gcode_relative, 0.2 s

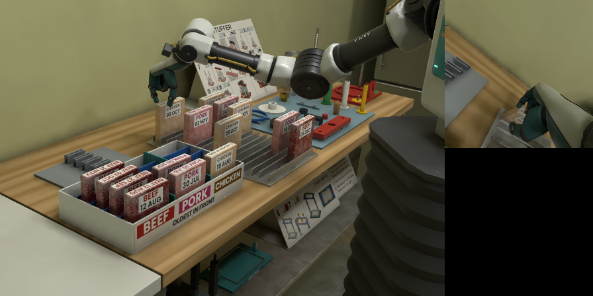R 526 -614 148, -1 1 -100, 72 -69 -1, 19, tips 15 23 124, 15 71 126, 6 43 74, -10 40 66, -21 39 60. Base. Camera 616 878 638, -16 -91 -39, -99 15 6

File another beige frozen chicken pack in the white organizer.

G91 G1 X-14.9 Y-37.0 Z-0.7 A0.1 B-0.3 C0.1 S18.8
